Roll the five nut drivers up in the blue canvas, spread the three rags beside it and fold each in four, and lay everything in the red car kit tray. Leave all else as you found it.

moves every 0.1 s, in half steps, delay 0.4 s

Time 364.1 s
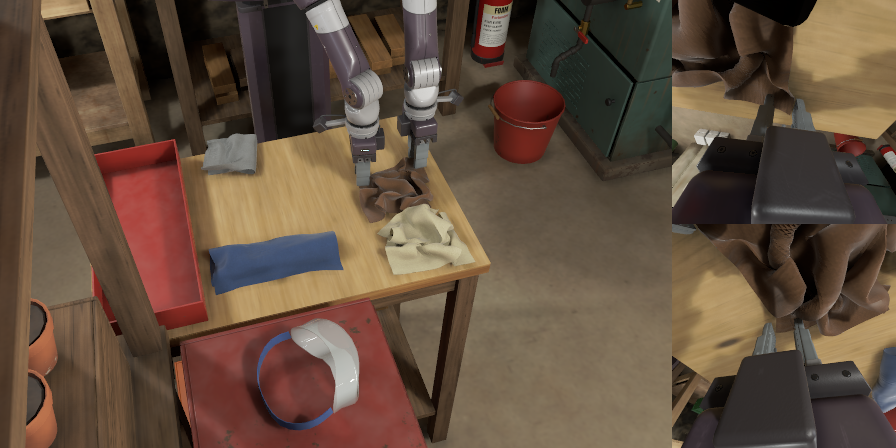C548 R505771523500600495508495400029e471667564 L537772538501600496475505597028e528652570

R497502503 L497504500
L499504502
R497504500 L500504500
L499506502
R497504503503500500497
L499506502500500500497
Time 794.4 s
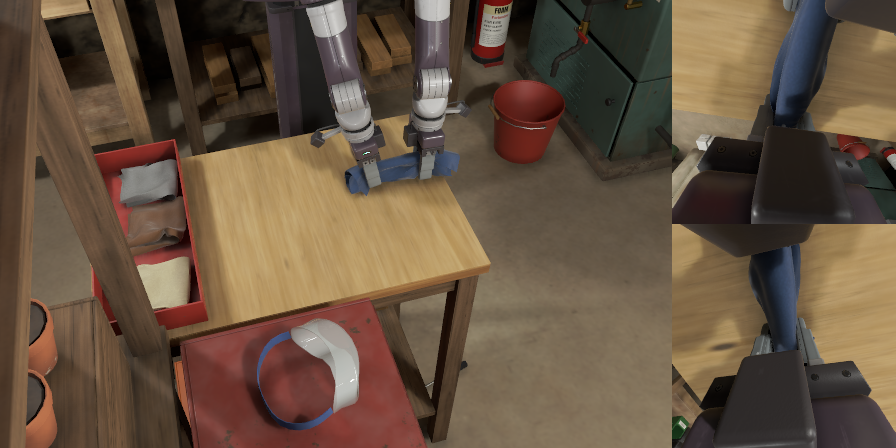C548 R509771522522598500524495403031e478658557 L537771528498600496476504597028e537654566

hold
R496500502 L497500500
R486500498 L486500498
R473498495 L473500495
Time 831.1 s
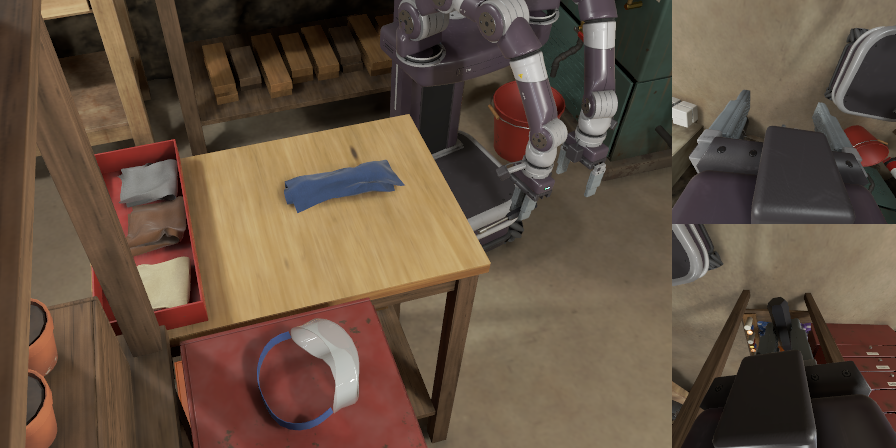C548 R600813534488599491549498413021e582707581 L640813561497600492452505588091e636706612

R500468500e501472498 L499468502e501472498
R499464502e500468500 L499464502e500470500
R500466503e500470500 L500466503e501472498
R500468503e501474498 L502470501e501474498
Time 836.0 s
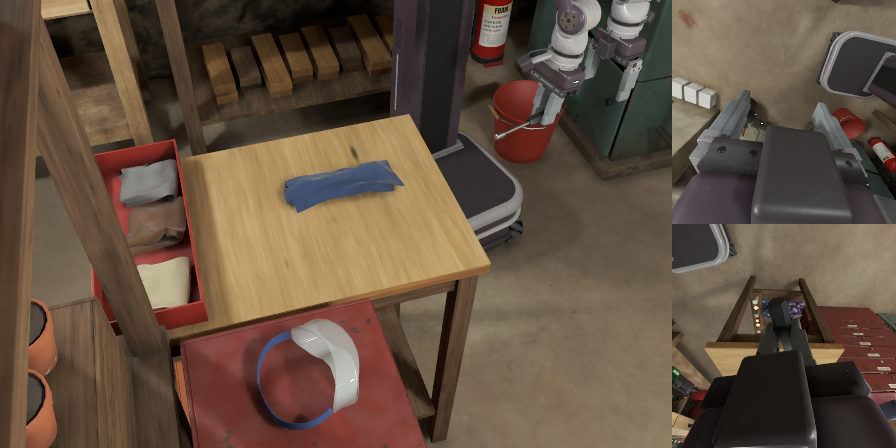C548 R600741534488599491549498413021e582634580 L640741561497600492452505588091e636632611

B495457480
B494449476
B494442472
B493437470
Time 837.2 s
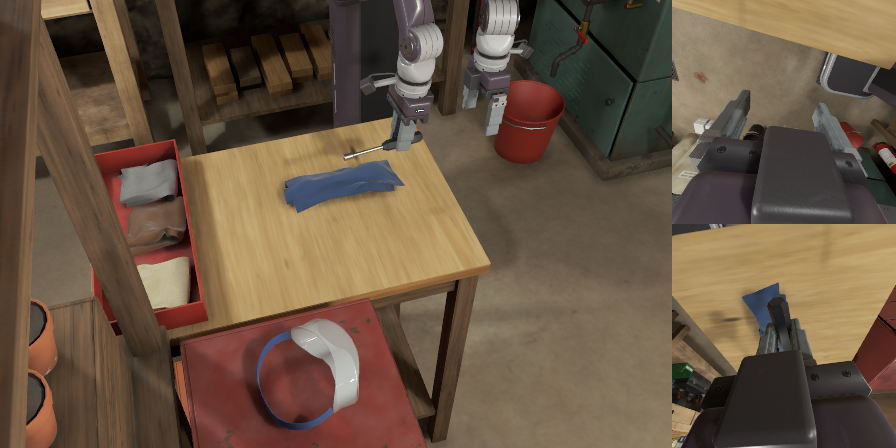C548 R519741515487599494532498405021e514634565 L563741534496600493470505595091e573632586

B499482491
B500492496
B501491500
B502478501
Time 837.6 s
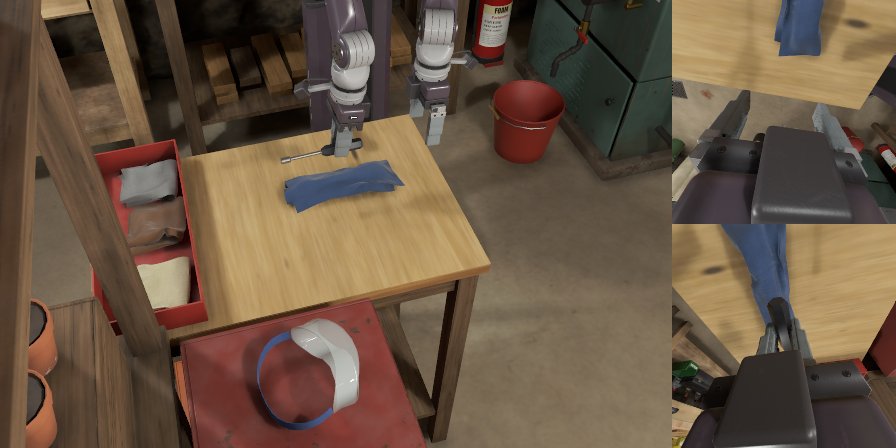C548 R490741512486599495525498403021e487634562 L535741528495600493476505597091e547632578

R494498500 B504463500
B505452500
L484498497 B506444500
B507441500
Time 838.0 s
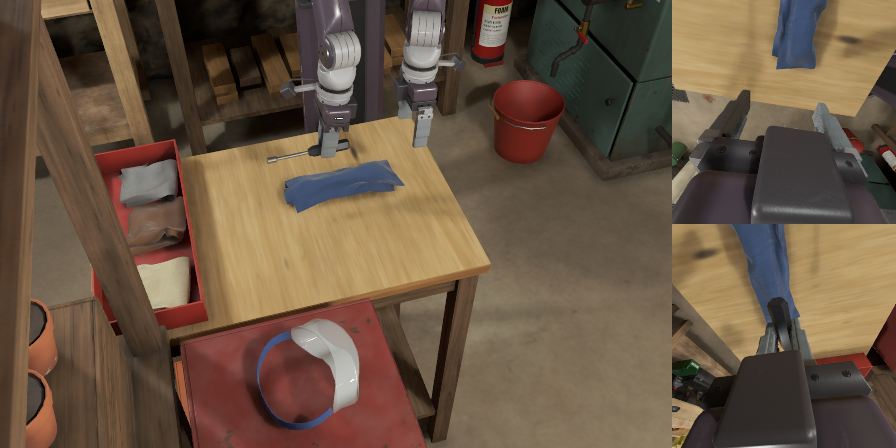C548 R486741511485599494524498403021e480634561 L531741527494600493477505597091e541632576

B507444500
B506451500
B504462500
B502476500
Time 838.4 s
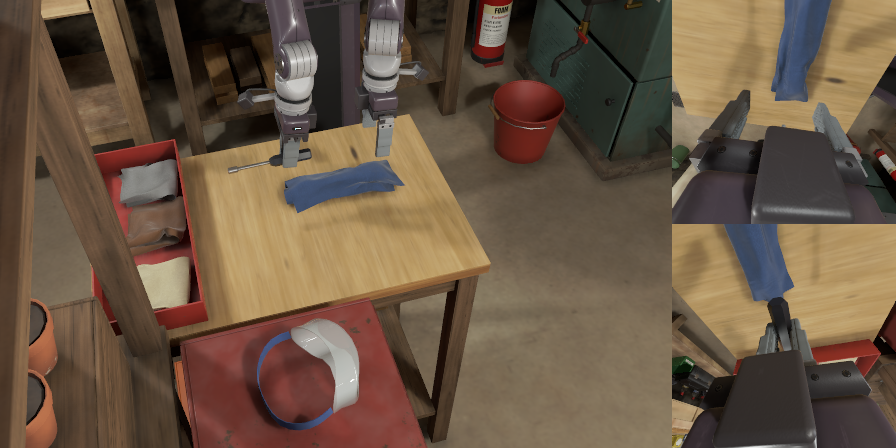C548 R463741504486599495524498403021e461634554 L509741519495600493477505597091e522632570

hold
hold
hold
hold
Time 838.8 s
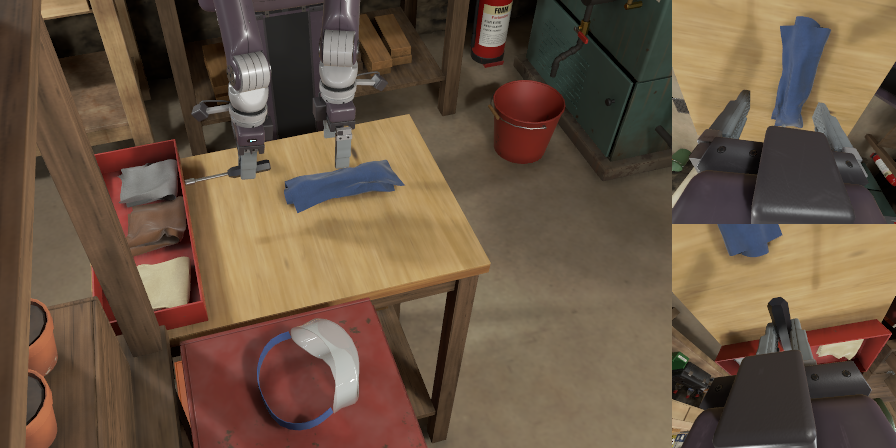C548 R445741497486599495524498403021e442634547 L490741512495600494477505597091e502632563

hold
hold
hold
hold
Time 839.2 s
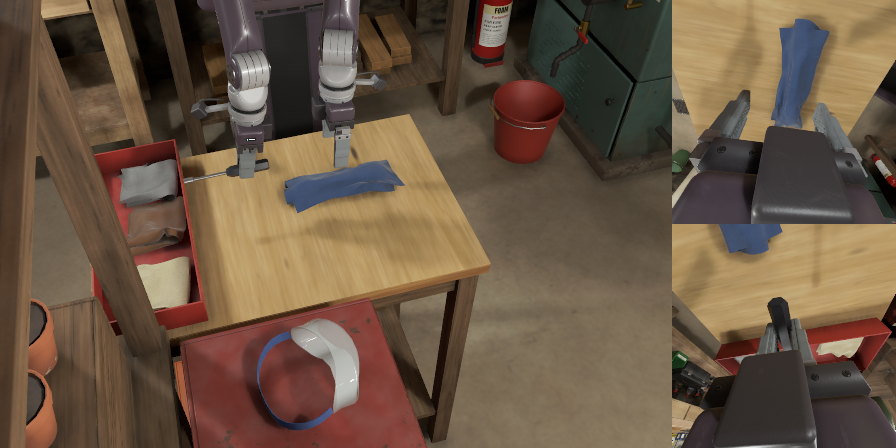C548 R446741497486599495524498403021e440634547 L491741513495600493477505597091e500632562

hold
hold
R499502502500506500500 L509500505500500500497
R499508502502514501500 L518504507503500500500
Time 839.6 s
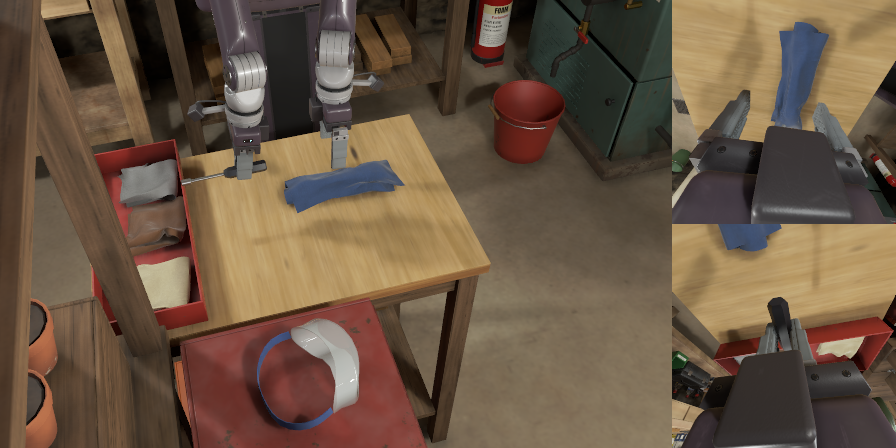C548 R445741497486599495524498403021e439634546 L490741512495600493477505597091e500632562

R499514502500520503500 L526506509503500500497
R499518502500524503500 L532508511503500500500
R497522500499528502500 L538510514503500500497
R497524500499530502500 L541514514504500498500
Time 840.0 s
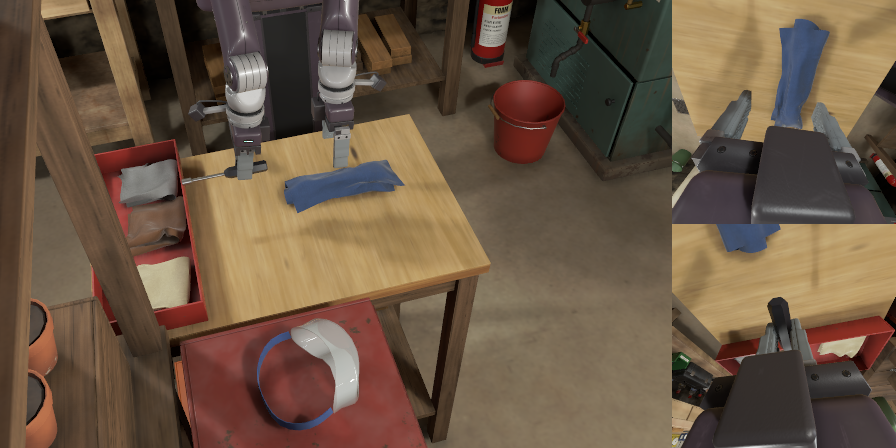C548 R445741497486599495521498402021e439634546 L492741513495600494477505597088e501632562

R496526502500530503500 L542516515504500498497
R497528500500530503500 L544516513504500498500
R496532502500530503500 L545516515501500498497
R496532502499530502500 L542516515501500498500
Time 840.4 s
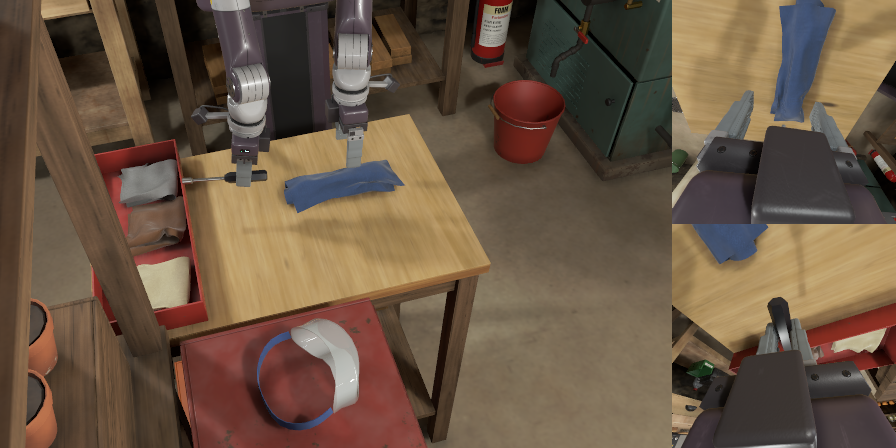C548 R444746497484599499502499400021e440639544 L499744515495600496477502597082e504632561

R496536502499530502500 L544520516503498497497
R497542500499530502500 L547524516501500496500
R496550502499530502500 L550528516501500496497
R496550502500530500500 L547530516501500496500
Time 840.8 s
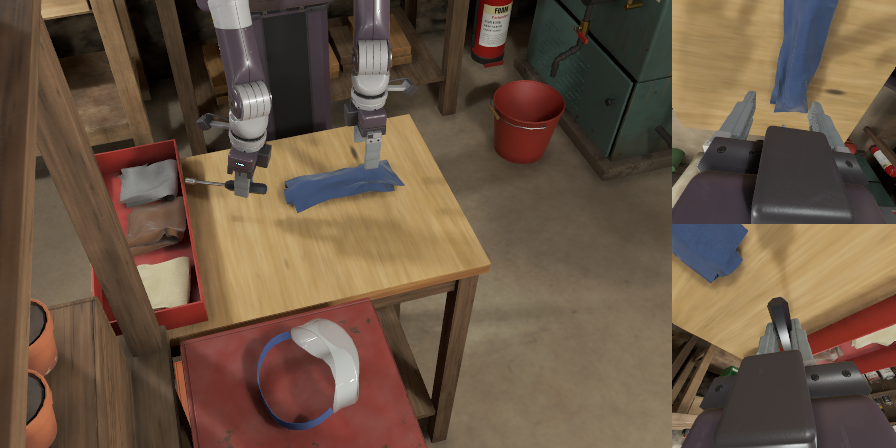C548 R443753496482598503479499402021e440646542 L508748518496600499477500597076e510635560

R497542500498526499500 L538526514500500497497
R497532500498518499500 L529520512500500497500
R497516503500510500500 L516508506500500497497
hold
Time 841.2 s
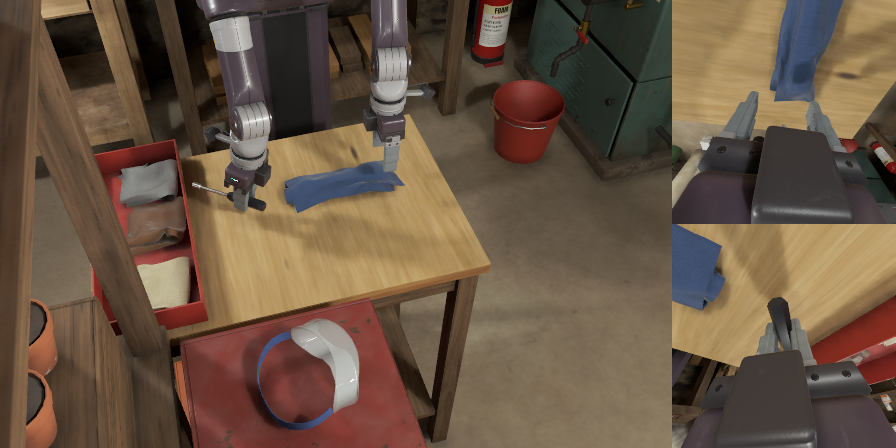C548 R442763496482598507458499409021e440655539 L518753520498600500477500597070e516638560

L499498502498500499497
hold
L500498503500500500497
hold
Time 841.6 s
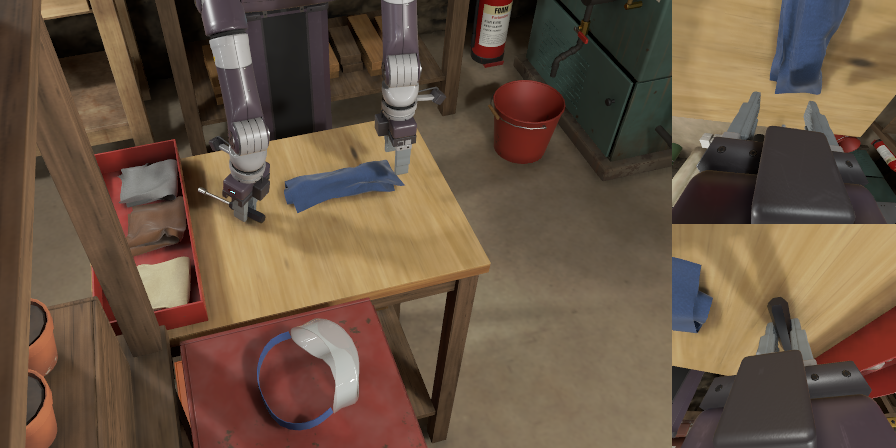C548 R442769496484598509447499415021e439663538 L523757522500600500477500597064e519641559

L499498502500500500497
L499498502
L499498502500500500497
R499498504
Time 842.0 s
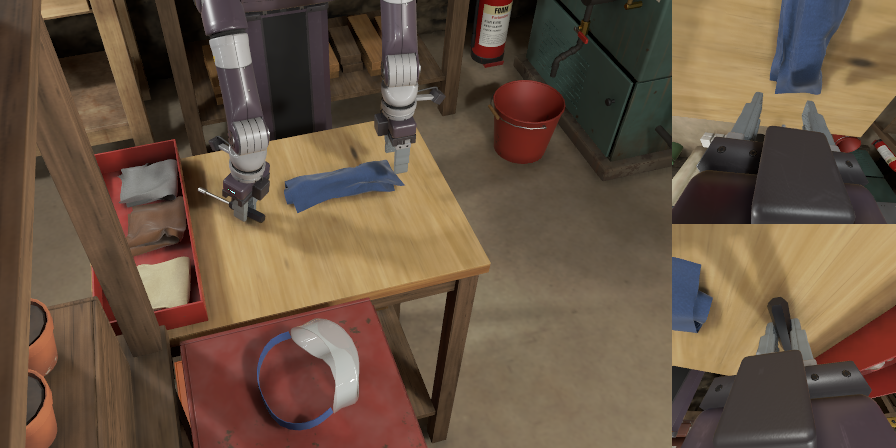C548 R442769496484598509447499415021e439663538 L523757522500600500477500597058e519641559

hold
hold
hold
hold
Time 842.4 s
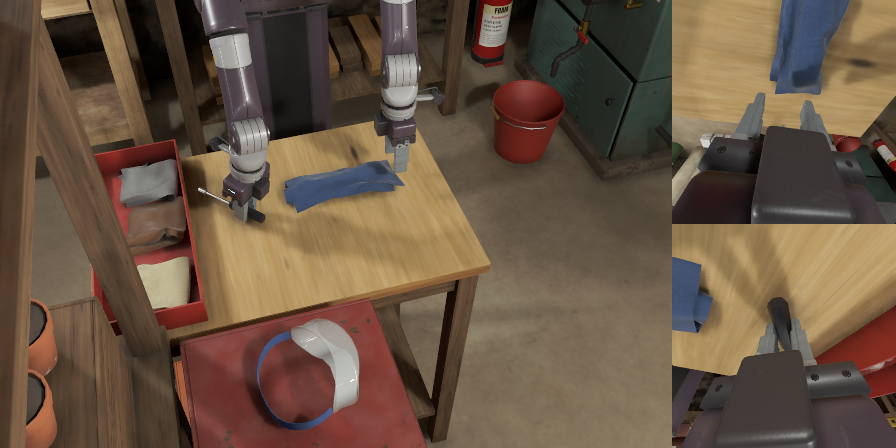C548 R442769496484598509447499415021e439663538 L523757522500600500477500597052e519641559

R499502502 L500498503500500500497
R499506502 L500498503500500500497
R500508503
R500508503
R500508503
R500506500
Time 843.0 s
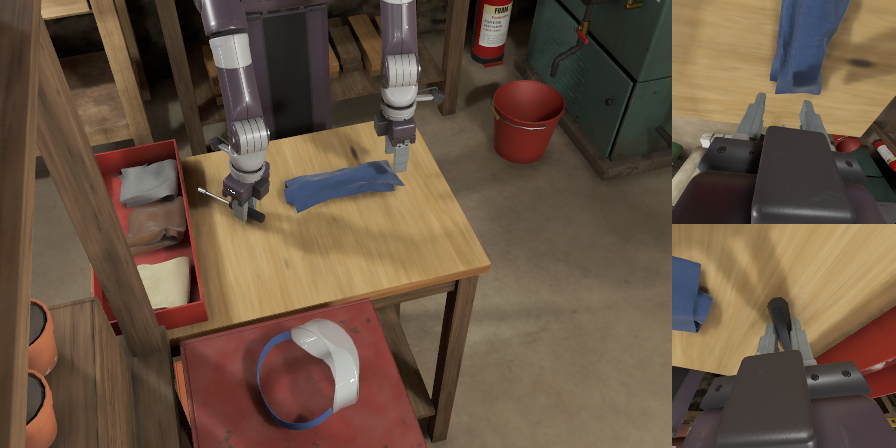C548 R442770496484598509447499415021e439663538 L523757522500600500477500597049e519641559

R500504500
R499498504
hold
R499498502
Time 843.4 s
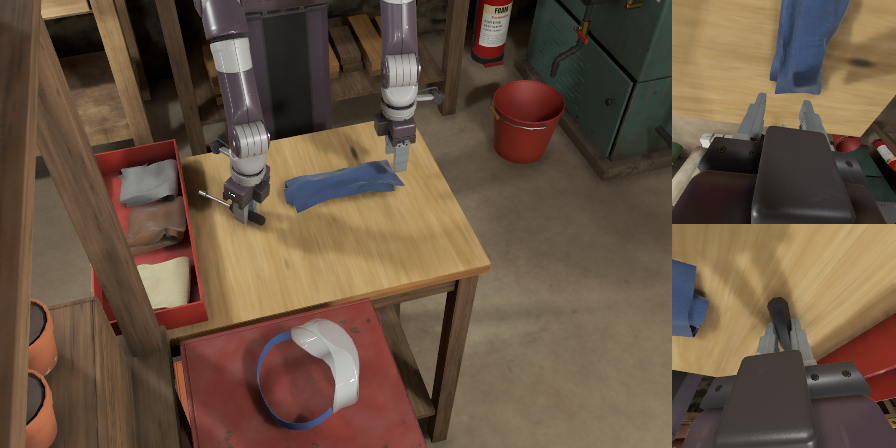C548 R442772496483598509447499415021e439665538 L523757522500600500477500597049e519641559

hold
hold
hold
R500498503500500500506
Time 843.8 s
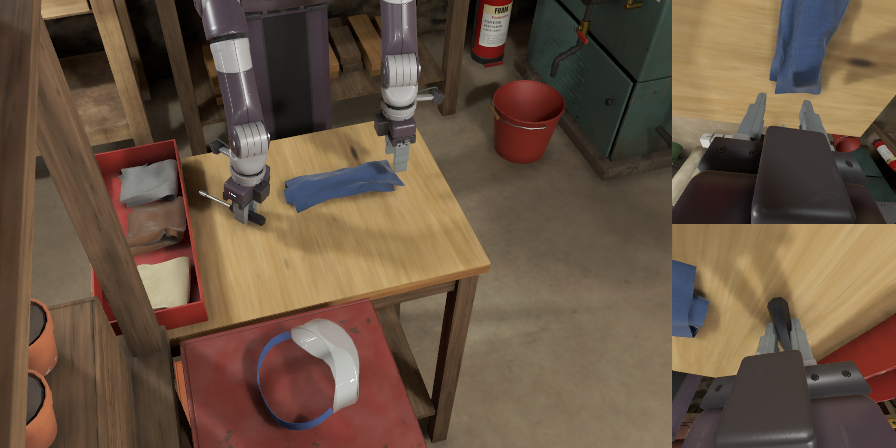C548 R442772496484598509447499415021e439665538 L523757522500600500477500597049e519641559

hold
R499498502500500500514
hold
hold
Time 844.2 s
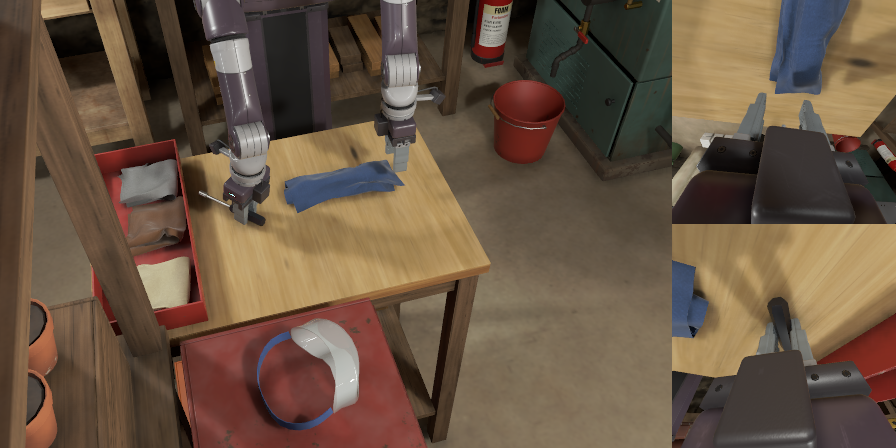C548 R442772496484598509447499415021e439665538 L523757522500600500477500597049e519641559

hold
R500492503
R500480503
R502468501500500500504
R500460503
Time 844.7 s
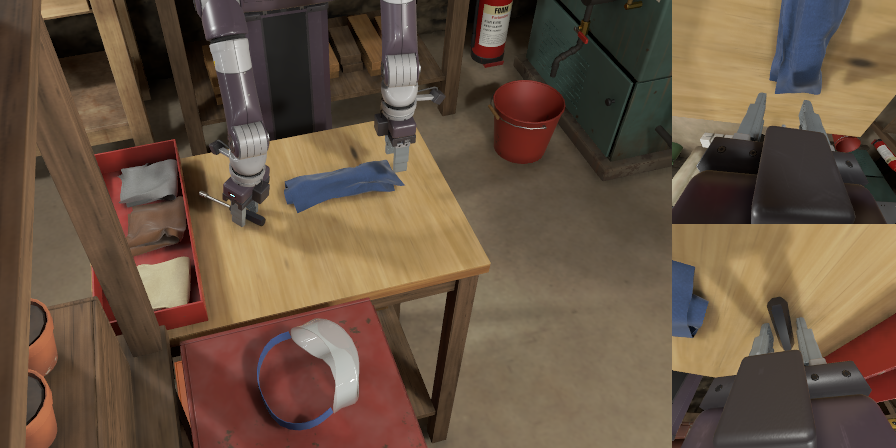C548 R442772496484598509447499415035e439665537 L523757522500600500477500597049e519641559

R502462504500498500500
R505470504498496499500
R510474503500490497500
R516476506500484494500
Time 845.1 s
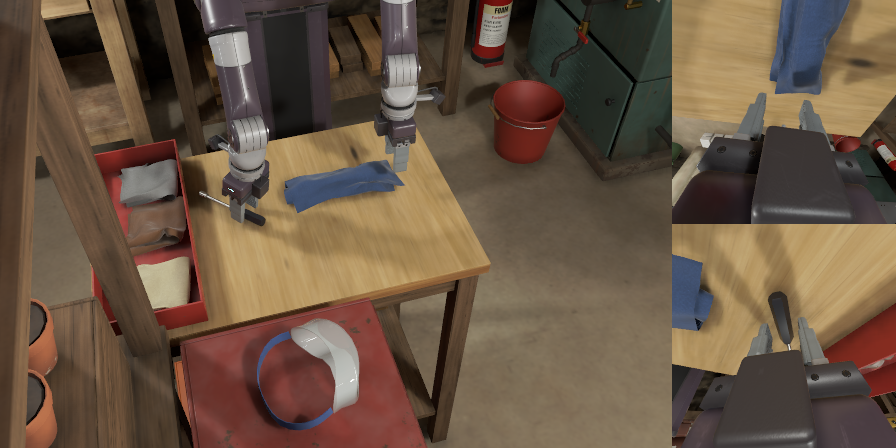C548 R442767496484598509447499415039e439662538 L523757522500600500477500597049e519641559

R522478508498480493503
R527480512499478492500
R529482512499474492500
R532482509498472490500
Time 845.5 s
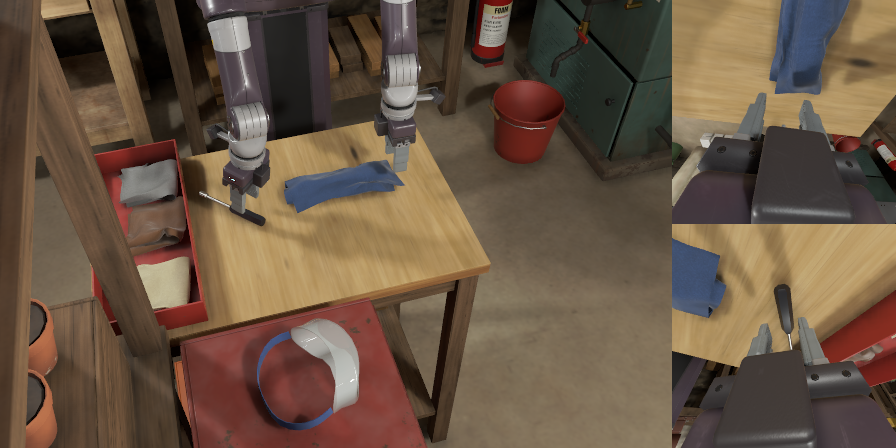C548 R444761497485599508452500412039e440655539 L523757522500600500477500597049e519641559

R531486510499472492500
R529492512498474493500
R529496512498474493503
R531498510500472494500
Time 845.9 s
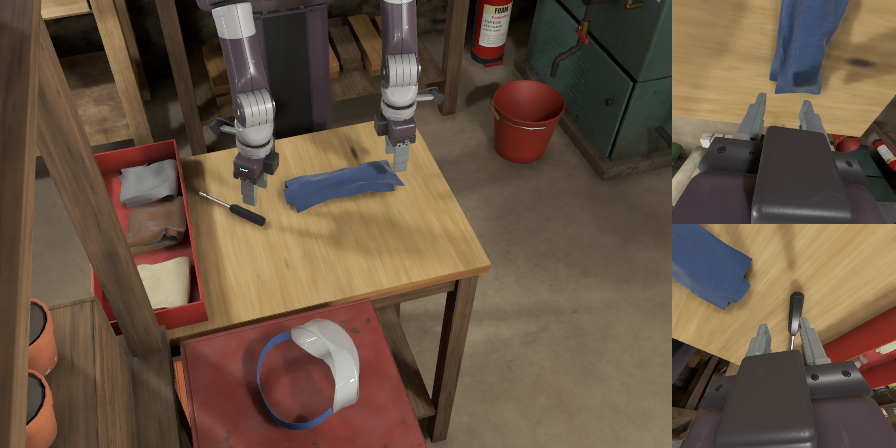C548 R449757499490599504469501405042e441650541 L523757522500600500477500597049e519641559

R532498511500470494500
R532500511500470494500
R532502511500470494500
R532502511500470494500
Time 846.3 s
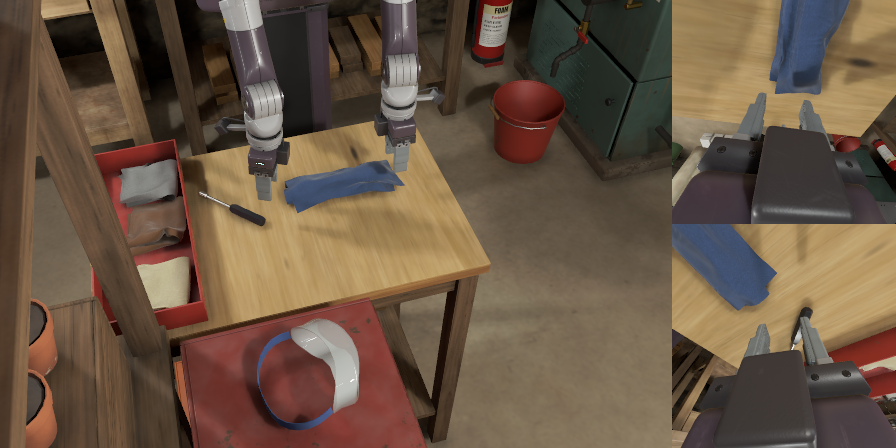C548 R456756500494600501489501401045e444647543 L523757522500600500477500597049e519641559

R526502509500476494500
R519502508498482496500
R512500505498488499500
R505498504
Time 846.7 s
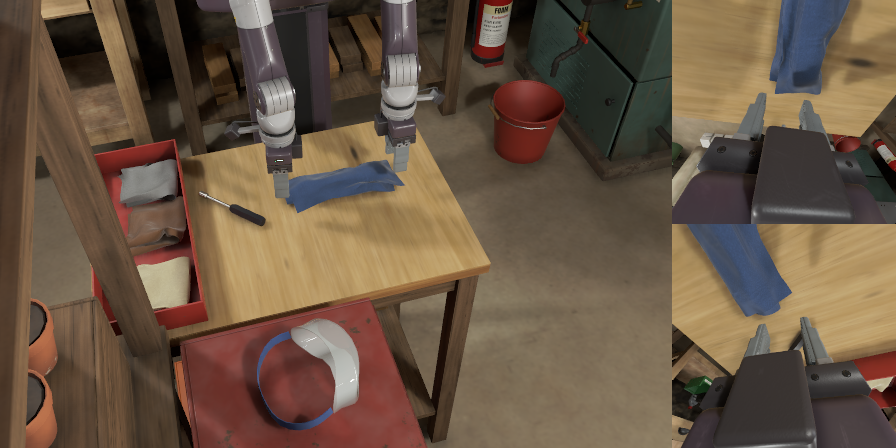C548 R463757502498600500511501401045e447646544 L523757522500600500477500597049e519641559

hold
hold
hold
R504508498500500500491 L502508504500500500497
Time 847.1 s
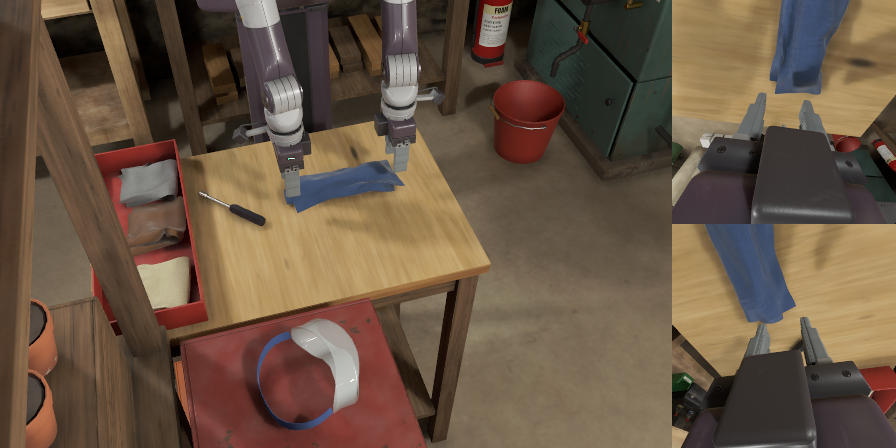C548 R467757503499600499524500403045e449647545 L523757522500600500477500597049e519641559

R510518495500500500483 L503520505
R511526493 L506530505500500500497
R512528492500500500491 L506534505
R511528493 L505532507500500500497
R508524496 L503528505
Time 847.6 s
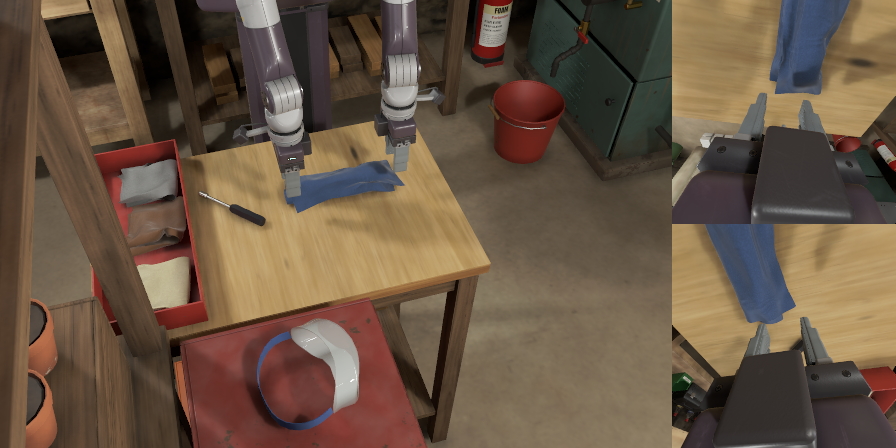C548 R468758503500600500524500403037e449648545 L523758522500600500477500597046e519642559

R504520498 L502522504498500499497
R500518500 L500516503
R497516503 L500514503500500500497
R499514502 L500514503
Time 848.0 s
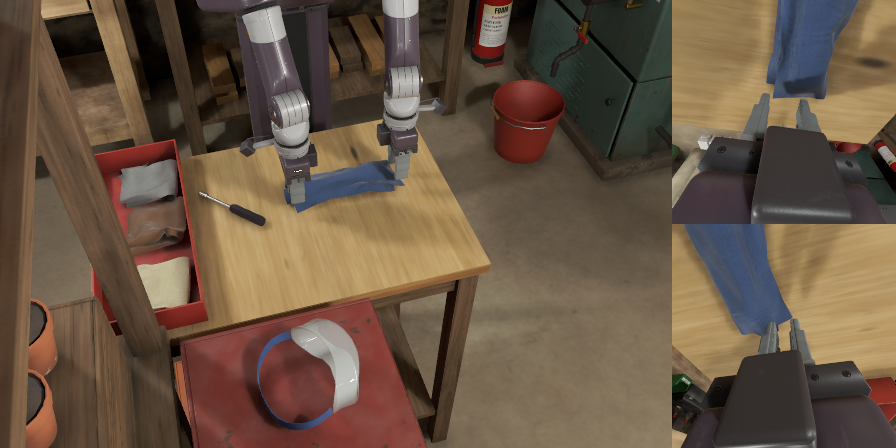C548 R470764501499600500524500403019e451655544 L525765523500600501477499597040e520647558

R500514503 L502512501500500500497
R500512503 L500508500
R500508503 L499504502497500500497
R497504503 L500504503
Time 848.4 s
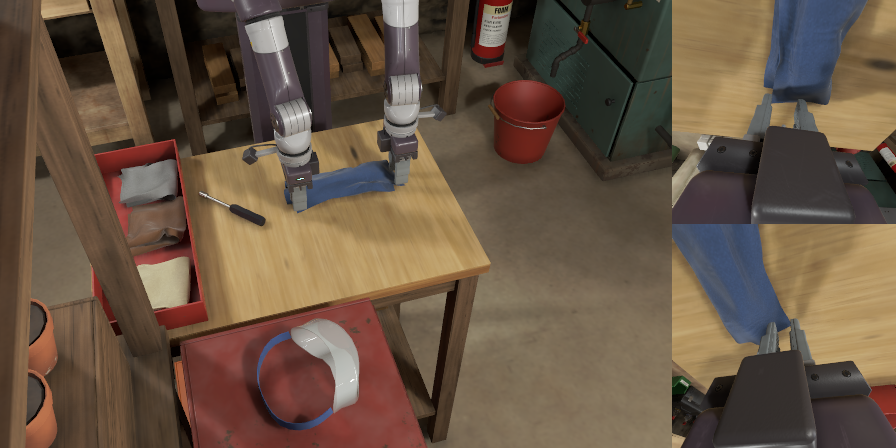C548 R471768501499600500524500403019e452659543 L525769523500600501477500597034e521651557

R497504503 L500502503500500500500
hold
hold
hold
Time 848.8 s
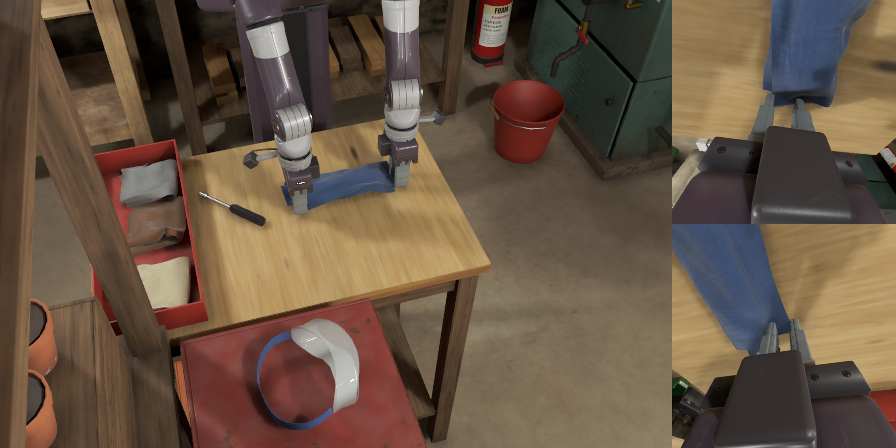C548 R471771501499600500524500403019e452661543 L525772523500600500477500597028e521653557

R500498503498500499497
hold
L499498502
hold
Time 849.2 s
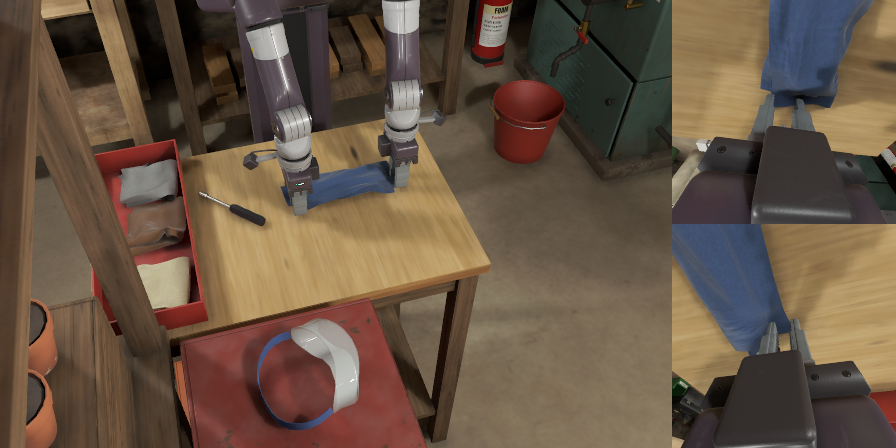C548 R471772501499600500524500403019e452662543 L525772523500600500477500597028e521654556

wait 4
R499500502 L499500502
R499502502 L499502502
R499502502 L499504502
R499502502
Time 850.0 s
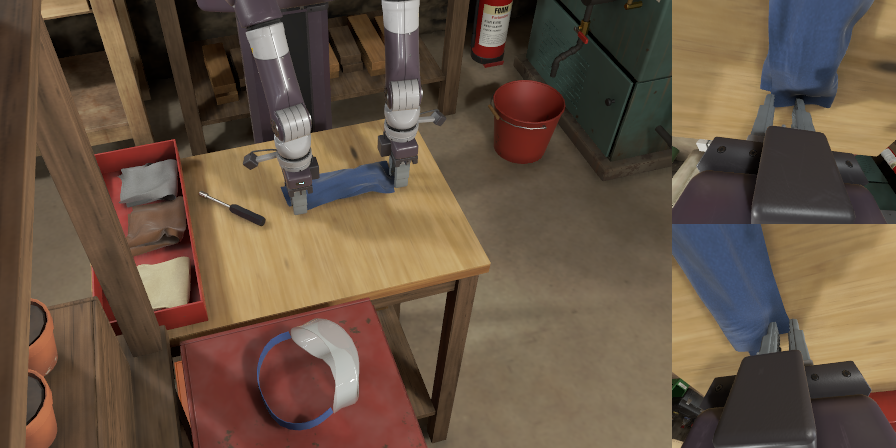C548 R471772501500600499524499403016e452662543 L525772523500600500477500597028e521654556

hold
R499504502
hold
R499502502500500500497 L499502502500500500496
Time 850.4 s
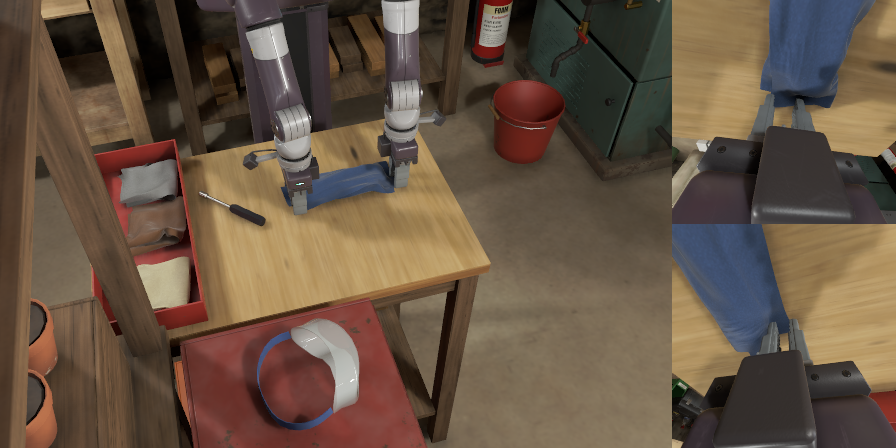C548 R471772501500600499524499403016e452662543 L525772523500600500477500597028e521654556

R499502502500500500496 L499502504
hold
R499502502500500500503
hold
hold
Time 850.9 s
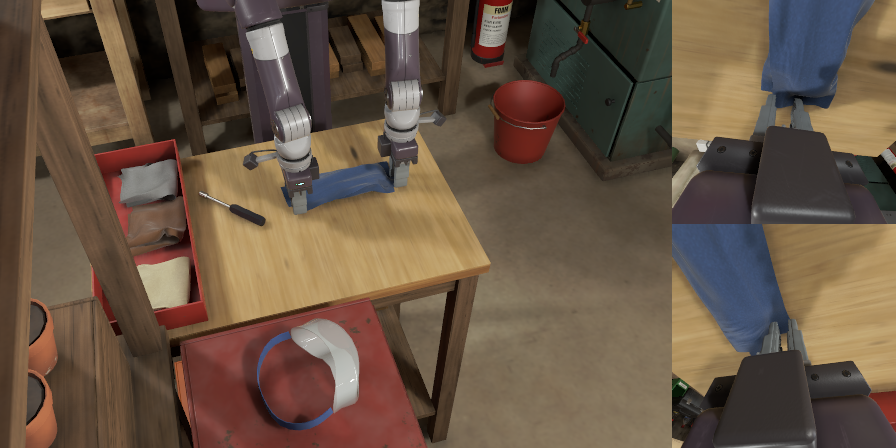C548 R471772501500600500524500403013e452662543 L525772523500600500477500597024e521654556

R499502504500500500497 L499504504501500498496
hold
L499502504500500500500
R499504502
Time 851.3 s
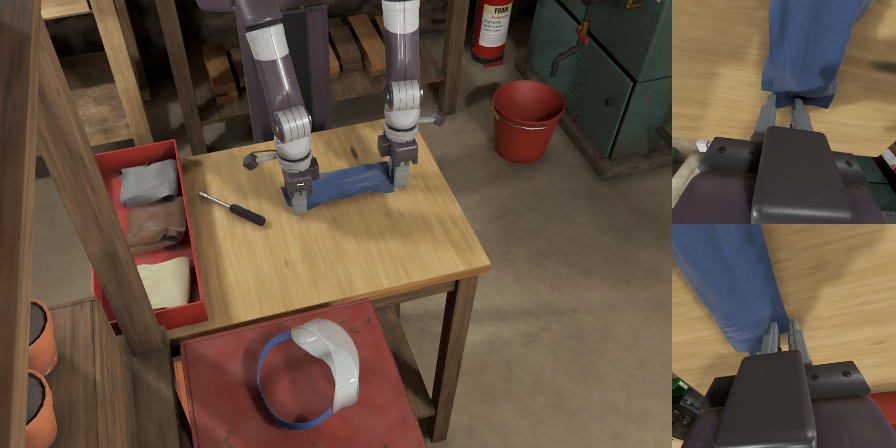C548 R471772501500600500524500403016e452662543 L525772523500600500477500597024e521654556

R500504503500500500497 L500504503500500500496
R499502504
L499502504
hold
